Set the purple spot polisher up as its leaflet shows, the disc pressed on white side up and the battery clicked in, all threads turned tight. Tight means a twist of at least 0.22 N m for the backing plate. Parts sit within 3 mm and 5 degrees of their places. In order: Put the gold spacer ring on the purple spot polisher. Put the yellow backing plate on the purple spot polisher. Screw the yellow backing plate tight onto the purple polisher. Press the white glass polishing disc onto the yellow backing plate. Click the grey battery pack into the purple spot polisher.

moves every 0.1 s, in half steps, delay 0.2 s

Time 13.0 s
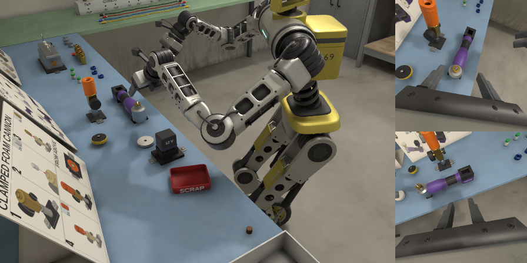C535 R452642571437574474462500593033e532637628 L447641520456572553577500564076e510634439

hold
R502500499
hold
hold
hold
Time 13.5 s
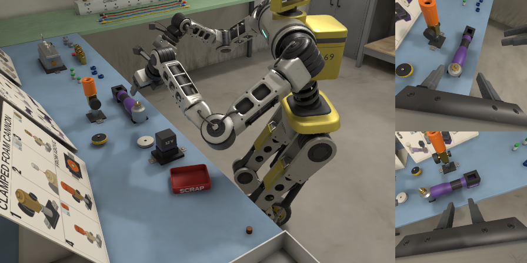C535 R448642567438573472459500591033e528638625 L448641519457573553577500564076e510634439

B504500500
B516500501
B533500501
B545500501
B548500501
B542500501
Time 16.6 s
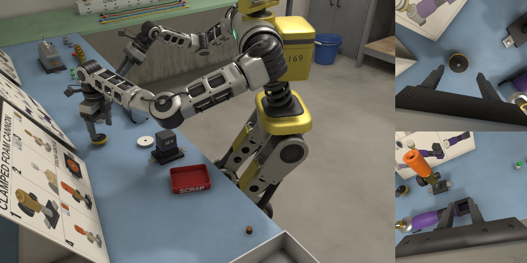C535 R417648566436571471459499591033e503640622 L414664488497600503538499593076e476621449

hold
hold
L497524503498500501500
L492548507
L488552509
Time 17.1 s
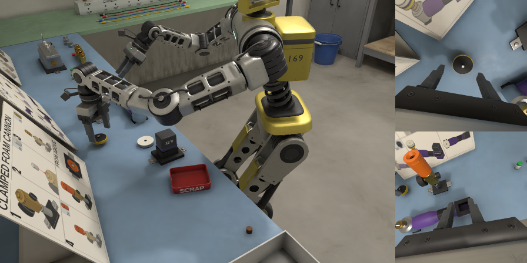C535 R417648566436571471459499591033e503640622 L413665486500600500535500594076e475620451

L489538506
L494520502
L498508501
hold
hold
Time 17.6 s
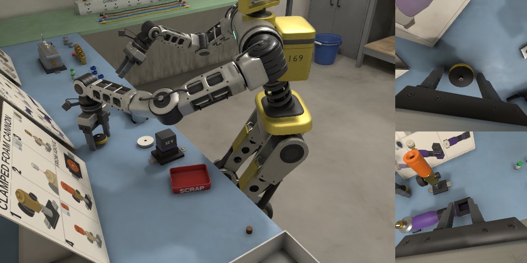C535 R417648566436571471459499591033e503640622 L411674488500600500535500593076e475622455

L500502500498500501460
L500502500498500501460
L500502500500500500460
L499502498500498500460
L499502498500498500490
L499502498500500500490
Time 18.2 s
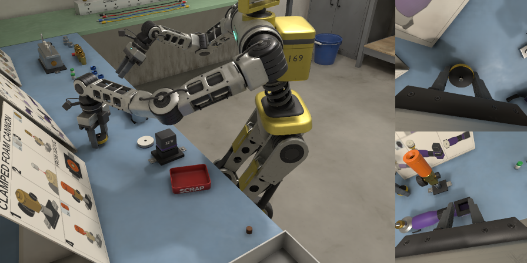C535 R417648567436571471459500591033e503640623 L411674488500600500536500593050e475622455

L499502498500500500490
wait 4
L503474501
L512448504
R500500500 L536434512500496500500
L564442517500494500500
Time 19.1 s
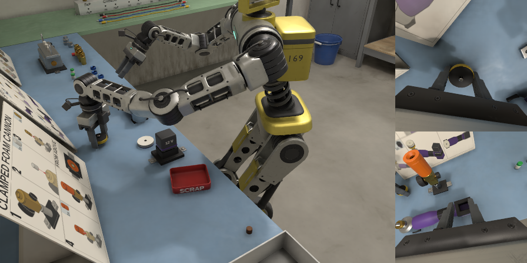C535 R417648566436571471459500591033e503640622 L412673488500600500535500594050e475622454

L583454522500492500500e515504448
L593462527500490500500e513488444
L596466535499490498500e506470453
L593470542501488497500e499462468
L583472557501486497500e489456493
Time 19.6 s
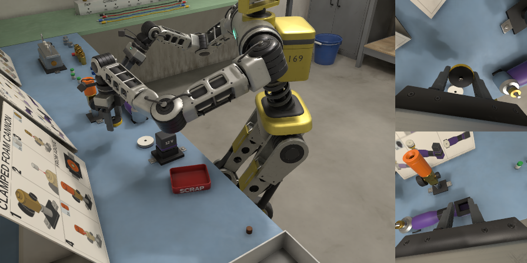C535 R417648566436571471459500591033e503640622 L428659493498600499530501596050e478621443

L570472572501486497500e479448518
L552474587501484497500e472446545
L535480594501484497500e471450564
L519486580500486500500e478466561
L510492560500490500500
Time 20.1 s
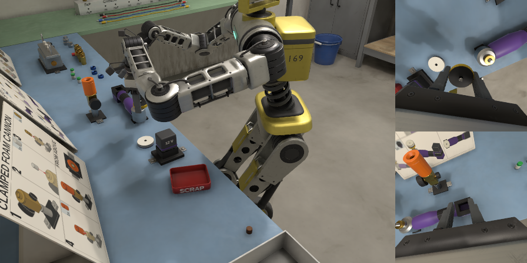C535 R417648566436571471459499591033e503640622 L448651509499600499518501598050e475609443

R500500500 L504496533
hold
L498498501
hold
L496500500
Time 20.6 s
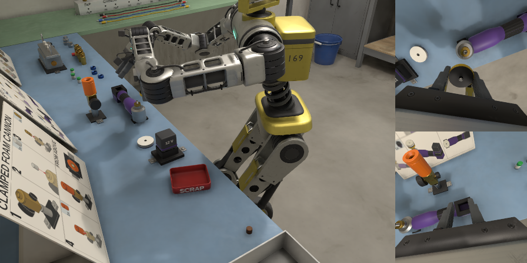C535 R417648567436571471459500591033e503640622 L451649522500600499510501599050e471605454

L479500501
L461500504503498501500
L457500505
R497504499 L463502505
R492518496498500501500 L474506503
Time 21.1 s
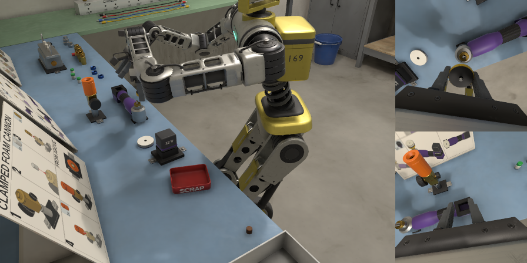C535 R417648567436571471459500591033e503640622 L447649522500600500510500600050e471604455

R487536494 L484512502
R485546493 L492518501
R487546494 L498520501
R492538496 L500520500
R497530499 L500518500
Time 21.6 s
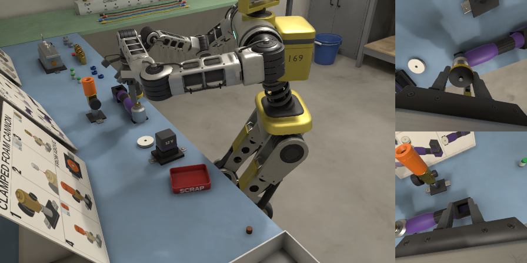C535 R414654566436571471459500591033e504642621 L440652523500600501509500600050e471605458

R499524498 L500512500
R497522499 L498508501500508500500
L498504501500544500500
L498504501500584500500
L498504501499606498500
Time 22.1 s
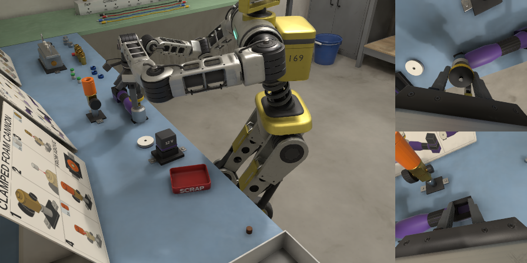C535 R413660565434569470459500591033e506644620 L441655523499600500512500599050e471606458

L498504501499610498500
L498504501500610500500
L498504501500610500500
L498504501499610498500
R503520503 L498504501500610500500
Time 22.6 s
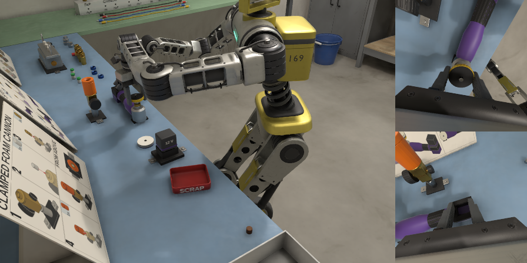C535 R413660565434569470459500591033e506644620 L441655523499600500584500554050e471604457

L498504501500610500500
L498504501498610501500
L500504500498610501500
L500504500498612501500
L500504500500612500500
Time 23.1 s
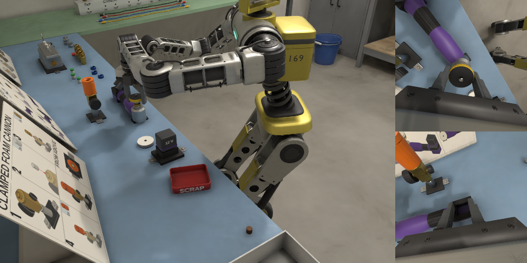C535 R413660565434569470459500591033e506644620 L440655523499600501591501459050e470602457

L500504500500610500500
L500504500498610501500
L500504500498610501500
L500504500497610499500
L500504500497610499500
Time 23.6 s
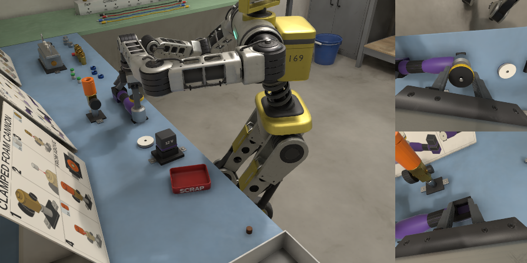C535 R413660565434569470459500591033e506644620 L440655523499600501514501401050e470601457

L500504500497610499500
L499504498498604501500
L499504498498566501500
L499504498498526501500
hold
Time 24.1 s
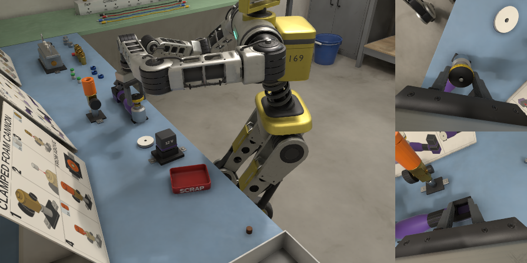C535 R413660565434569470459500591033e506644620 L440655523500600501426501433050e470600457

hold
L498500501500500500500
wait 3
L499502498498454501514
L501504497498408501500
L500504500499390498500
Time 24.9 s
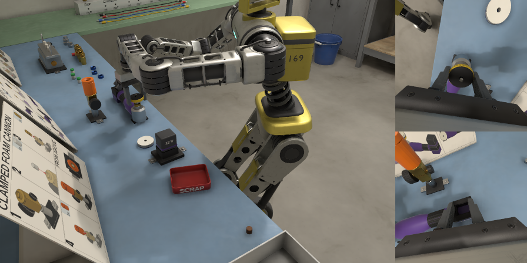C535 R413660565434569470459500591033e506644620 L440655523500600501419501442050e470600457

L498502501499388498500
L498502501500386500500
L500502500500386500500
L500500500500388500500
L498500501500388500500
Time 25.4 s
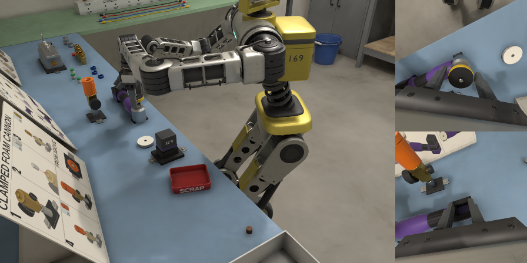C535 R413660565434569470459500591033e506644620 L441656523500600500499500400064e470601457

L498502501500388500500
L498502501502386499500
L498502501502386499500
L498502501500388500500
L498502501500388500500
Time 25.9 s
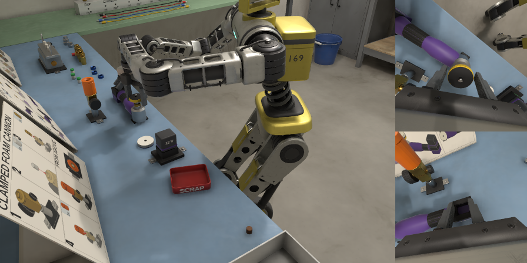C535 R413660565434569470459500591033e506644620 L441656523500600500586500448064e470602457

L498500501500388500500
L499500498500386500500
L498502501500386500500
L498502501500388500500
L498500501502388499500
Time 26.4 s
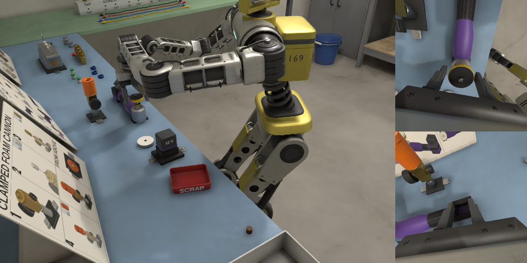C535 R413660565434569470459500591033e506644620 L441655523500600500588500547064e471603457

L498500501502388499500
L498502501500386500500
L498502501500386500500
L500502500500388500500
L500502500499388498500e501514504
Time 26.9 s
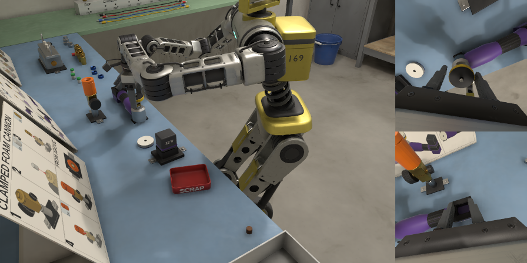C535 R413660565434569470459500591033e506644620 L441655523499600501504499600064e471604457

L498502501499386498500
L498502501500386500500
L498500501500388500500
L498500501500388500500
L498502501500394500500
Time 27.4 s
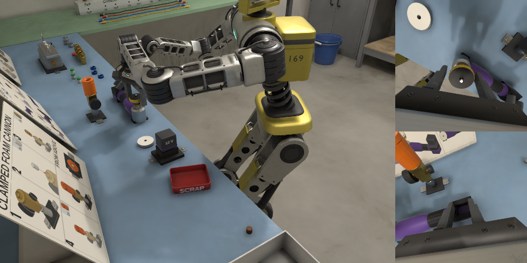C535 R413660565434569470459500591033e506644620 L441656523500600500416500554064e471607458

L500502500500434500500
L500502500500482500460
L498502501500542500460
L498502501500588500460
L498502501500610500490
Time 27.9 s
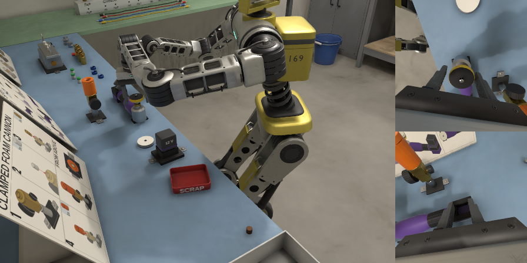C535 R413660565434569470459500591033e506644620 L441656523499600500401499488056e471609458

L500502500499614498490
L500502500500614500490
L500502500500614500500
L500502500498612501500
L500502500498612501500
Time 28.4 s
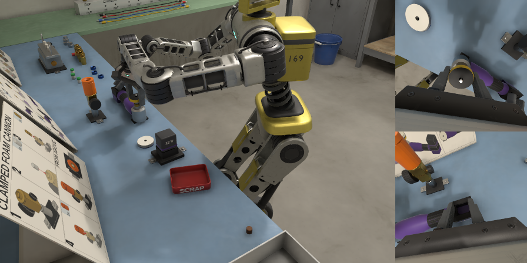C535 R413660565434569470459500591033e506644620 L440656523499600501431499572050e471607457

L502502499498614501500
L502502499498614501500
L502502499498614501500
L501502497498612501500
L501502497498612501500
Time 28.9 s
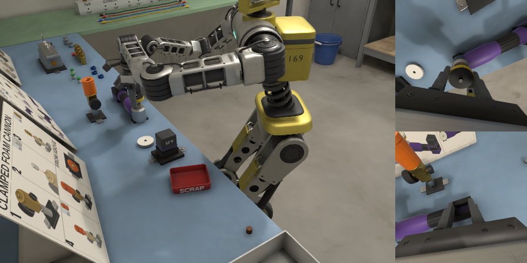C535 R413660565434569470459500591033e506644620 L440656523500600501527499596050e471604457

L501502497498614501500
L501502497498614501500
L499502498499612503500
L499502496499612503500
L499502496499614503500
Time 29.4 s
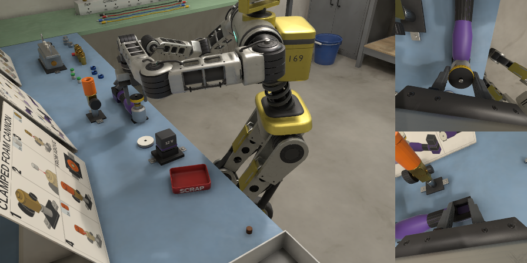C535 R413660565434569470459500591033e506644620 L441656523500600501597499526050e470603458

L499502496499614503500
L497502497499612503500
L497502497501612502500
L497502497501614502500
L497502497501614502500
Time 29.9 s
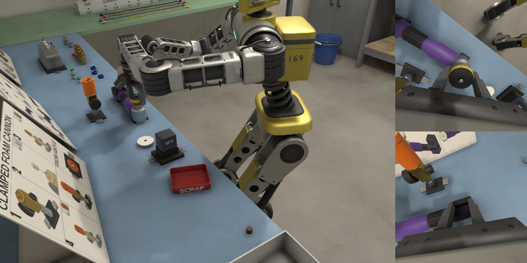C535 R413660565434569470459500591033e506644620 L441656523501600500572500430050e470601458

L497502499501612502500
L497502499501612502500
L496502500503612501500
L496502500502614499500
L497502499500606500500
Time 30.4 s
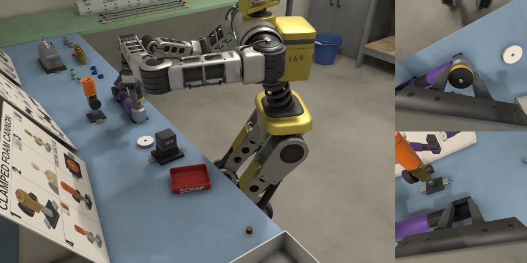C535 R413660565434569470459500591033e506644620 L441656523500600500476500403050e470600458

L498502501500566500500
L498502501502524499500
hold
hold
hold
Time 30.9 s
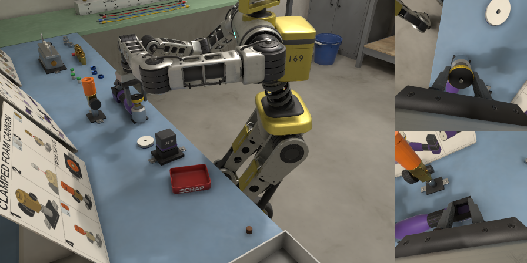C535 R413660565434569470459500591033e506644620 L441656523500600500419500442050e470600457

hold
L496502501
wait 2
L496502501500454500514
L496502501502408499500
L496504501502388499500
L498502501502388499500
L498500501500388500500
L498500501500388500500
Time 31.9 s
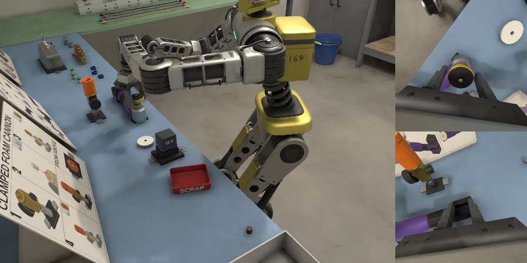C535 R413660565434569470459500591033e506644620 L440656523500600500459500409064e470600457

L498502501500386500500
L498502501500386500500
L498502501502388499500
L500500500502388499500
L500500500500386500500
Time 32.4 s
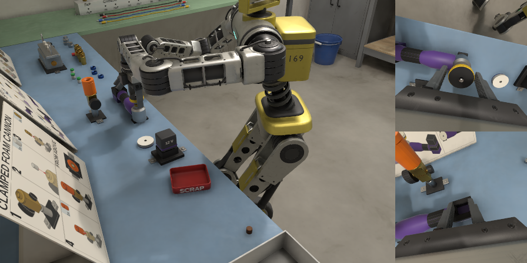C535 R413660565434569470459500591033e506644620 L440656523500600500558500418064e470601458

L498502501500386500500
L498502501500388500500e501512502
L498502501500388500500
L498502501500388500500
L498500501502388499500
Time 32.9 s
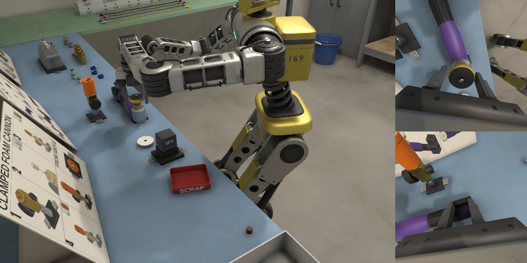C535 R413660565434569470459500591033e506644620 L440656523499600500600501508064e470602457

L498500501502386499500
L498502501500386500500
L501502502500388500500
L500502500500388500500
L498502501500388500500
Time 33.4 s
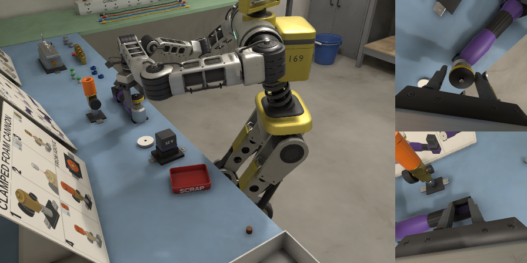C535 R413660565434569470459500591033e506644620 L440656523500600500544500590064e471604458

L498502501499386498500
L498502501502386499500
L498502501500388500500
L498500501500388500500
L498500501500388500500
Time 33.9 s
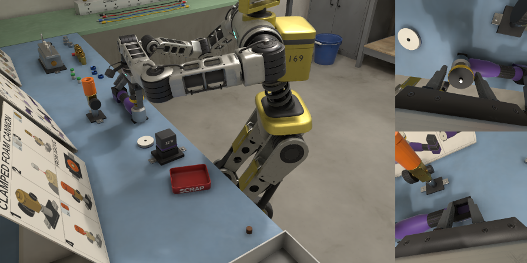C535 R413660565434569470459500591033e506644620 L441656523500600500445499584064e471606458

L500502500500388500500
L498502501502394499500
L498502501502432499500
L498502501499482498460
L498502501499542498460
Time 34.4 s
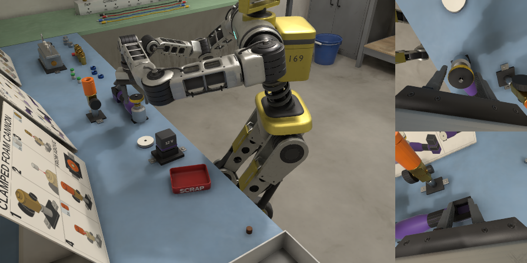C535 R413660565434569470459500591033e506644620 L441656523499600501400499498064e471609458

L498500501500588500460
L498500501500610500490
L498500501500614500490
L498500501500614500490
L498500501500614500500
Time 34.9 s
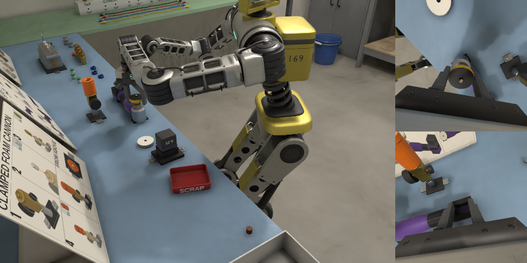C535 R413660565434569470459500591033e506644620 L441656523500600500408500538050e471608458

L498500501500612500500
L498500501500612500500
L498500501500614500500
L498500501500614500500
L498500501500612500500
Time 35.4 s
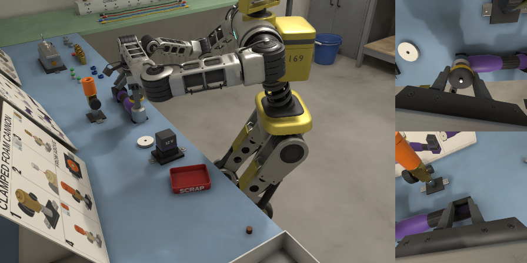C535 R413660565434569470459500591033e506644620 L441656523500600501486499599050e471605458

L498500501501612502500
L498500501501614502500
L498500501500614500500
L498500501500612500500
L498500501501612502500
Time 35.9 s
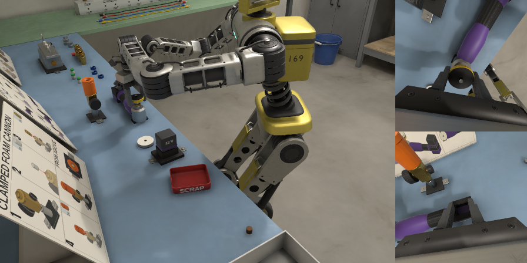C535 R413660565434569470459500591033e506644620 L441656523500600501578500562050e471603458

L498500501500614500500
L498500501500614500500
L498500501501612502500
L498500501501612502500
L498500501501614502500
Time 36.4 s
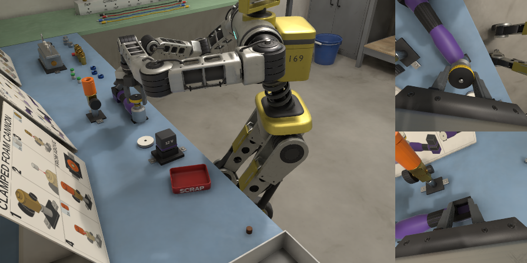C535 R413660565434569470459500591033e506644620 L441656523500600500594500465050e470602458

L498500501501614502500
L498500501501614502500
L498500501501612502500
L498500501500612500500
L498500501500614500500
